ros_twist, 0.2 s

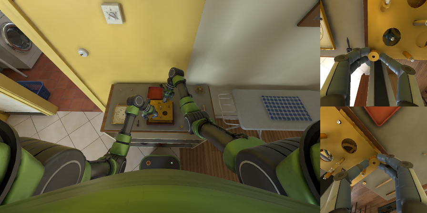R 572 -58 136, 0 0 -100, 79 -62 0, 16, tips 0 -18 144, 12 16 146, -12 15 146. L 436 76 117, 0 1 -100, -7 -100 -1, 23, tips 0 22 145, 12 -17 146, -12 -19 146. Base. Head 0 63. Camera 98 0 953, 45 0 -89, 0 -100 0

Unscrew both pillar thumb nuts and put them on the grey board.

right_twist: {linear: {x: 0.002, y: 0.000, z: -0.001}, angular: {x: 0.00, y: 0.00, z: 0.00}}
right_gripper: {position: 0.002}
right_thumb: {thumb_x: 0.000, thumb_y: 0.000, thumb_z: 0.000}
right_index: {index_x: 0.000, index_y: -0.005, index_z: -0.004}
right_middle: {middle_x: 0.000, middle_y: 0.000, middle_z: 0.000}
left_twist: {linear: {x: -0.005, y: -0.001, z: 0.001}, angular: {x: 0.01, y: 0.02, z: -1.26}}
left_gripper: {position: 0.016}
left_thumb: {thumb_x: 0.000, thumb_y: -0.013, thumb_z: 0.000}
left_index: {index_x: 0.000, index_y: 0.000, index_z: 0.000}
left_middle: {middle_x: 0.000, middle_y: 0.014, middle_z: -0.003}
cmd_vel: {linear: {x: 0.000, y: 0.000}, angular: {z: 0.00}}
head: {pan: 0.00, tilt: 0.00}
